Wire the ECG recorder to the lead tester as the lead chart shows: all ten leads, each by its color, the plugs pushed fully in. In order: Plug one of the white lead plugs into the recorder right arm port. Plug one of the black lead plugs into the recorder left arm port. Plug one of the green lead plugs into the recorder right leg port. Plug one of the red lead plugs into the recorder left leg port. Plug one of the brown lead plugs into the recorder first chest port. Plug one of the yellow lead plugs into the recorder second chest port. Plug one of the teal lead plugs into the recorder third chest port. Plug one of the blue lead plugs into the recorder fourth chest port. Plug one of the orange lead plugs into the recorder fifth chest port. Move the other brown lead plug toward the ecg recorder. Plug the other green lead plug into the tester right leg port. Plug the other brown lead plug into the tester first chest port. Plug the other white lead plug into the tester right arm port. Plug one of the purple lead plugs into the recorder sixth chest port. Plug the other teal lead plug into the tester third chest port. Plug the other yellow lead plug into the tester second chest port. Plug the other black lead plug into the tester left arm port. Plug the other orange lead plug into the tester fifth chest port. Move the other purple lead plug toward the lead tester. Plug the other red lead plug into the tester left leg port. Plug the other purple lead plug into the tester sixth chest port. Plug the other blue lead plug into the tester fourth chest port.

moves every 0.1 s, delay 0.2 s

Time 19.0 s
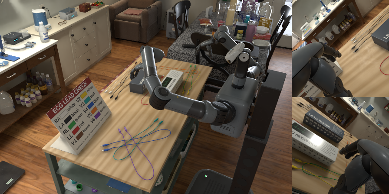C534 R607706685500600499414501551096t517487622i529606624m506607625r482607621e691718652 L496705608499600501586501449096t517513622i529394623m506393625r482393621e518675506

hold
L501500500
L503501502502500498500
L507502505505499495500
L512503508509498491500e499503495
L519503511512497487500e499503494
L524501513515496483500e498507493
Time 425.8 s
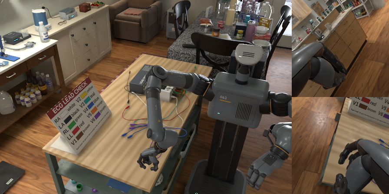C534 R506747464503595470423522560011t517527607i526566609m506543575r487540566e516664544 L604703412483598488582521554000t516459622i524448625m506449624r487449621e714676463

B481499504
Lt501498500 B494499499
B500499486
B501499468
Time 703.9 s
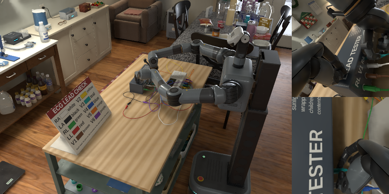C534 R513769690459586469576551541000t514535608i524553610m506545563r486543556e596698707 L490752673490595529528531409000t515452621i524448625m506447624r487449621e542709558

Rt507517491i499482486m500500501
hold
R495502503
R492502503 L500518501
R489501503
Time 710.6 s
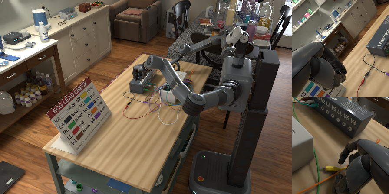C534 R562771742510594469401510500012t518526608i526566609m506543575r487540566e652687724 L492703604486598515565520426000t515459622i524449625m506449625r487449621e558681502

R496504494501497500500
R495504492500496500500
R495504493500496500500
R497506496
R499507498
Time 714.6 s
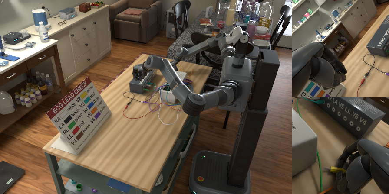C534 R558778738511595470401510494000t517532608i525554609m506543575r487540566e647691725 L492703604486598515565520426000t516459622i524448625m506449625r487449621e558681502

Rm500500497r500500497
Rm500500497r500500497
Rt504516492i499485490m500500497
R500491500m500500497r500500497
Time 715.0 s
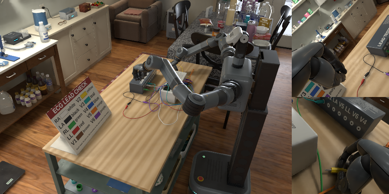C534 R558778738511595470401510494000t515534607i525553609m506544570r487540563e647691725 L492703604486598515565520426000t516459622i524448625m506449625r487449621e558681502

R500476500t505517492m500500497
R500458500t505515493i499486491m500500497r500501497
R500445500t504510496i499490494m500500497
R496439496t504508497i499491495r500501498
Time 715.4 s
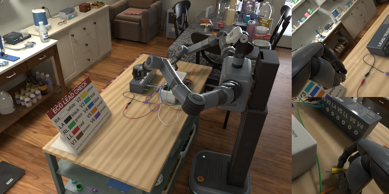C534 R558771738512595470401510494000t514534607i524553609m506544567r487540559e649689725 L492703604486598515565520426000t516459622i524448625m506449625r487449621e558681502

R491441490t504510496i499490494m500501498r500501499
R481452478t504512494i499488492r500501499
R469468465t504514493i499487491r500501499 Li500501500
R462482458500497500500t505516492i499485490
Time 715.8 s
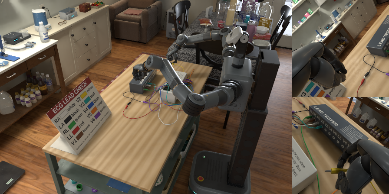C534 R555746735511595470401510495000t515534608i524553609m506544564r487542557e653681723 L492703604486598515565520426000t516459622i524448625m506449625r487449621e558681502

R462491458500492499500t505517491i499484488
R469496466500484499500t505512494i499488492r500501500 Li500502499
R479499476501475498500t504508497i499492495
R486500484502469497500
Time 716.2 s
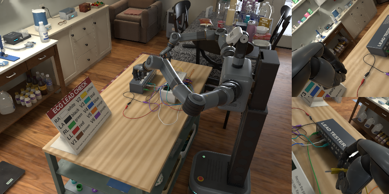C534 R540739717515595471402511485000t514534607i524553609m506545563r486542556e644683724 L492703604486598515565520426000t516459622i524448625m506449625r487449621e558681502

R488500486503467497500t504510496i499491494e456508493
R489501486503467498500t504512495i499489493e458506490
R490500487503467498500t504513494i499488492e460506487
R491500487504467498500t505515492i499486490e460504484
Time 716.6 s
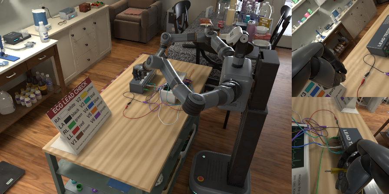C534 R534739711528595483416515449000t515534608i524553609m506545563r486543556e626687722 L492703604486598515565520426000t516459622i524448625m506449625r487449621e558681502

R491500488504467499500t505516492i499485489
R492501488504468499500t505517491i499484488
R492501488504468500500t504513494i499488492
R493500488504467501500t505514493i499487491
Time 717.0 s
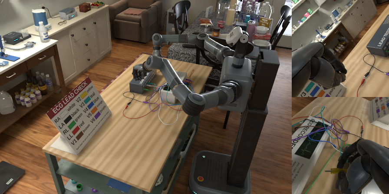C534 R530739706533594506456521413000t515534607i524553609m506545563r486543556e609689716 L492703604486598515565520426000t516459622i524448625m506449625r487449621e558681502

R494501488505467501500t505512494i499488492
R494501489505467501500t504508497i499492495
R493501489504467501500
R494502490503467502500
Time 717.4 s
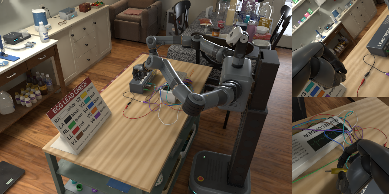C534 R527740701523594527503527404000t514534607i524553609m506545563r486543556e597689708 L492703604486598515565520426000t516459622i524448625m506449625r487449621e558681502

R495502490503467503500
R495502490503467503500t503509496i499491494 Lt501498500
R495503491503467503500
R496505493503467503500 L500503510
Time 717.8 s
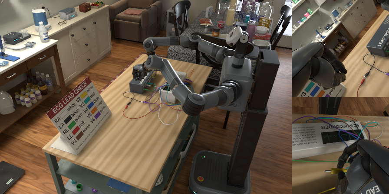C534 R523740697503592538547532418000t515534608i524553610m506545563r486543556e591687702 L492703604486598515565520426000t516459622i524448625m506449625r487449621e558681502

R498507495502467504500t503510496 L500509525500501500500
R499510497501468504500t504512495i499489493 L500516541500503500500
R501512500500468504500t504513493i499487491 L499522552501505501500
R502512501500467504500t504515492i499486490 L499525558502508502500
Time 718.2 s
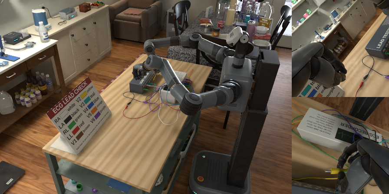C534 R521742694482591538576538447000t515534608i524553610m506545563r486543556e591685702 L492705609486598515564520426000t516458622i524448625m506449625r487449621e555683505

R502512502499467504500t505516492i499485489 L499527560502510502500e479516542
R502512502499468503500t505517491i499484488 L500528560503511502500e482516545
R502513502499468503500 L500528560503511502500e486515546
R501514502498467504500e515498511 L500530560503511501500
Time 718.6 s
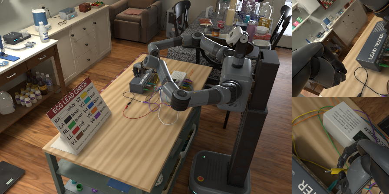C534 R521749694458588521590544495000t514534607i524553609m506545563r486543556e597684707 L491717637487597519553523419000t516458622i524448625m506449625r487449621e545689522

R501514503498467504500 L500531559503511501500
R501514503498467503500 L501534556503510502500
R500515503497468502500 L502537553503509502500
R500516502497472502500 L504536544503508501500
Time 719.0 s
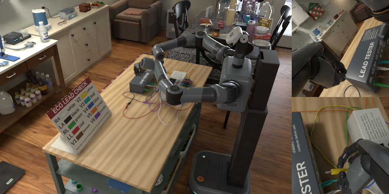C534 R521755694449586495579549537000t513535607i524553609m506545563r486543556e604683712 L491730663490597524539526412000t516458622i524448625m506449625r487449621e540696544

R500517502498476502500t506515493i499486490 L505533532502505501500
R500512500498484501500t505510496i499490493 L503523519502502501500
R500505500499493500500t505507497i499492495
hold
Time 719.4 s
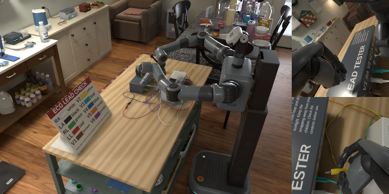C534 R521762695453584472558552563000t513535607i524553609m506545563r486543556e609686715 L493745680491596527530528409000t516458622i524448625m506449625r487449621e542704562

hold
L500500500
hold
R499503500499502499500 L500505500500501500500
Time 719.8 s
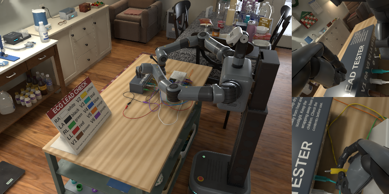C534 R521762694454584471555553564000t515534608i524553610m506545563r486543556e609687716 L493746681491596528529530409000t516458622i524448625m506449625r487449621e542706564

R498509501497505496500 L500511500
R498513501495507494500 L500514501500501499500
R497512502495507494500 L500513501
R497510502495507494500t503510496i499491494 L500511500
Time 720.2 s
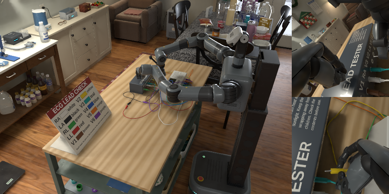C534 R521764695456585470559553561000t515534608i524553609m506545563r486543556e608688715 L493748681491595528529530409000t516458622i524448625m506449625r487449621e542707565

R497509502495508494500 L500509499
R496506502497506496500t504512495i499489493 L500511498t501494497i500506498m500503498
R495504502t504513494i499488492 L500513499t502485493i499512495m500507497e500501500
R495503502t504514493i499487491 Lt504477488i499517492m500510495
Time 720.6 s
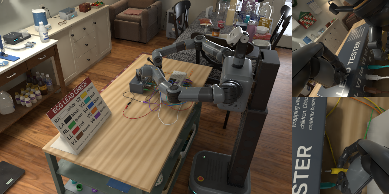C534 R519769695460586469571550549000t515534608i524553609m506545563r486543556e603692713 L493751681491595529528530409000t516456622i524447625m506448625r487449621e543709565

R495502503 Li499517492
R495502503t504509496i499491494
R494501503t504508497i499492495 Lm500509496
R495501502 Lt505479490
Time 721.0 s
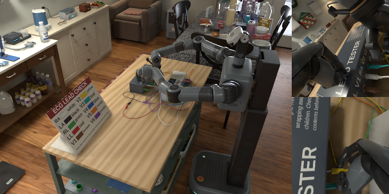C534 R518770696461586469572550548000t514534607i524553609m506545563r486543556e601693711 L493752681491595529528531409000t515454620i524449624m506449624r487449621e543708565

Lt505478490i499517492
hold
hold
hold
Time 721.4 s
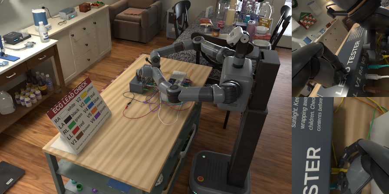C534 R517770697461586469572550548000t515534608i524553610m506545563r486543556e600694711 L493752681491595529528531409000t515454621i524449625m506449624r487449621e543708565

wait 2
R498502502
hold
R498502502t503509496i499491494
hold
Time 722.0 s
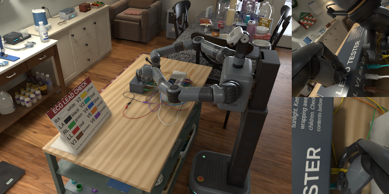C534 R517770697460586469572550548000t515534608i524553610m506545563r486543556e600694711 L493752681491595529528531409000t515453621i524448625m506448624r487449621e543708565

hold
R496501501499500499500 L500513500
R494501500 L500515500
R492501501t504510496i499490493 L500516500
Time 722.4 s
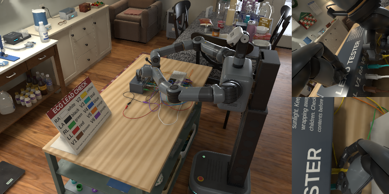C534 R517770697460586469572550548000t514534608i524553610m506545563r486543556e600694711 L493752681491595529528531409000t515453621i524448625m506448624r487449621e543708565

R491501502t504512495i499488492 L500517500
R490501503t505513494i499487491
R489501503t505515493i499485489 L500517500
R488501504t506516492i499483488
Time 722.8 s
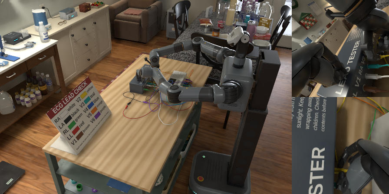C534 R515770697461587468572550548000t514534607i524553610m506545563r486543556e598694709 L493752681490595530528531409000t515453621i524448625m506448624r487449621e543709565

R488501504i499483487
R488501504
R490501503
hold
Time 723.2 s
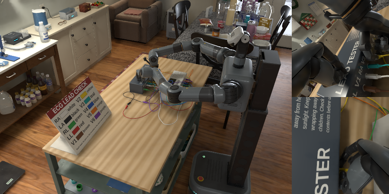C534 R513770698461587468572550548000t513536607i525554610m506545563r486543556e597695708 L493752681490595530528531409000t515453621i524448625m506448624r487449621e543709565

hold
R496501500t504508496i499491494
R500501499t501500500i500499500
R501501498t500499500i500501500
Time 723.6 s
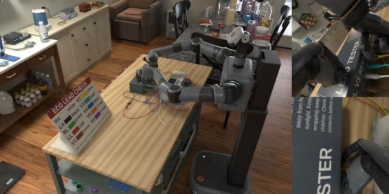C534 R513770698461587468573550548000t512537607i525554610m506545563r486543556e596695707 L493752681490595530528531409000t515452621i524448625m506448624r487449621e543709565

R501501498t500498500i500501500 L500515500
Rt499498499i500501499 L500507499499500499500
Rt499497499i500502499 L500496498500500500500
R500501499t501492501i501510499m500499504r500498504 L499485494
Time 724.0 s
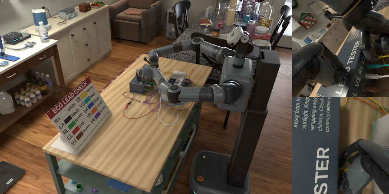C534 R514770697461586468572550548000t512535607i525556610m506545563r486543556e598695709 L493752681490595529528531409000t515453621i524448625m506448624r487449621e543709564

R502497499t503491502i501512499m500500506r500497506 L498473488
R504484504500499500500t504495501i501508500m500500506r500498507 L498464477500497500500
R505470508501497500500t503499500i500502500m500500506r500499506 L499458468499494500500
R505455508503491499500t502501500i500499500m500500505 L499458460498492499500e496478460
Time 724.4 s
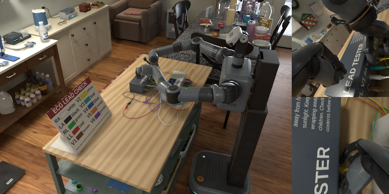C534 R514769697461586468572550548012t514527608i526566609m506544568r487541561e598694709 L493744677490595530528531409000t515453621i524448625m506448625r487449621e541706560

R503446502505484499500m500500504 L499461454498492498500e498476458
R490449484507480500500t501500500i500499500m500500503r500500501 L499466449497491498500
R477460465508478500500r500500501 L500470446497490498500t504485493i499514494m500508496
R467475453509475500500 L499473444497490498500t503493497i499508497m500505498
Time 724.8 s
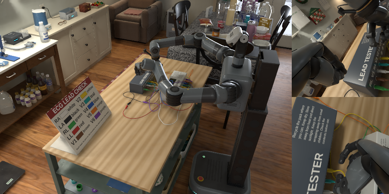C534 R515749700467588466563547562012t516527608i526566609m506544574r487540566e601686711 L492727659487596526539529413000t515453621i524448625m506448625r487449621e540698544

R463487447509474501500 L499476443497490498500t502501500i500504499m500502499
R463493445509473503500 L500477443497490497500t501504501i500502500m500501500
R464496446509472505500 L501477444497491497500t500504500e519483460
R464500446509472506500 L501477445497492498500i500502499e522481462
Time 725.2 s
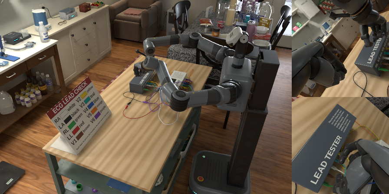C534 R501739679479592468534538586012t517527608i526566609m506544575r487540566e590680699 L492715634486597521553525419000t516456622i524447625m506448625r487449621e544691524

R463503446508472507500 L500479448498492498500e523484466
R463506446507472507500 L499484455498494498500m500500499e521488473
R464511447506473508500 L498488465499497499500
R468523453505474509500 L499493481499499499500i500498500
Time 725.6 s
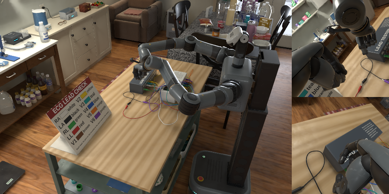C534 R486739655485595472492527596012t517527608i526566609m506544575r487540566e578680681 L492706611486598517563522426000t515460622i524451624m506449625r487449621e553684507

R474536462504475509500 Lm500501500
R485550479503477508500
R495558494502480508500
R500553500501485507500 L500500501
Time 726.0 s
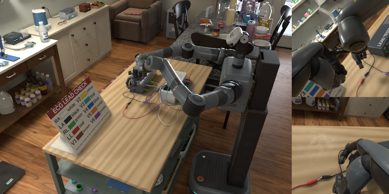C534 R474750636485595474453516587012t517527608i526566609m506544575r487540566e573687667 L492703604487598515565520426000t515460622i524451624m506448625r487449621e558682502

R501542501500490504500 Lm500501499
R501524500500495502500 Li500497500
R501509500
Lm500501500
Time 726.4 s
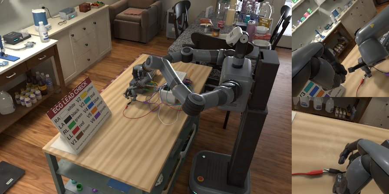C534 R473770636484595472436511576012t517527608i526566609m506544575r487540567e573697670 L492703604487598515565520426000t515460622i524451624m506449625r487449621e558682502

hold
hold
hold
R500499499
hold
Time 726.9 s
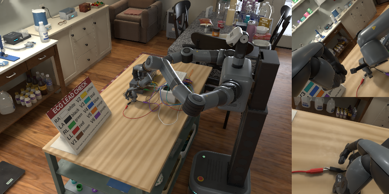C534 R473771636483595472435510575012t517527608i526566609m506544575r487540567e573698670 L492703604487598515565520426000t515460622i524451624m506449625r487449621e558682502

R501499499
hold
hold
Lt501499499
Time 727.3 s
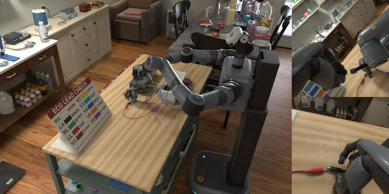C534 R473771636483595472435511575012t517527608i526566609m506544575r487540567e573697670 L492704604487598515565520426000t515460622i524451624m506449625r487449621e558682502

R499501501
R499502502500502500500
R498504503500503500500
R498504503500503500500 L500500500
R498504503500503501500
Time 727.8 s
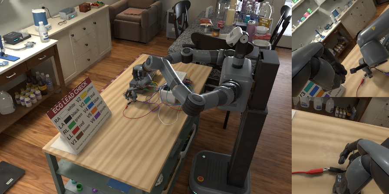C534 R473771637482595473437511577012t517527608i526566609m506544575r487540567e573698670 L492704604487598515565520426000t515461621i524451624m506449625r487449621e558682502

R499504502500503501500
R499505501
R500506501
R500506500
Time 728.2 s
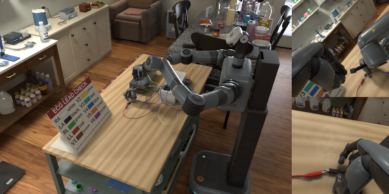C534 R472773638481594473440510579012t517527608i526566609m506544575r487540567e573699669 L492704604487598515565520426000t515461621i524451624m506449625r487449621e558682502

R500506500
R500506500
R500505500
R500505500 Lt501498500
